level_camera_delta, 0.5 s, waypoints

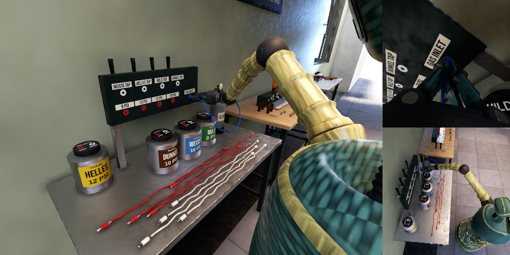R 34 310 1253, -90 8 43, 18 97 19, 8. Base. Camera 638, 0 39 92, 100 0 0

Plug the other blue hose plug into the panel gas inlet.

R480501512500502501492 B500500499
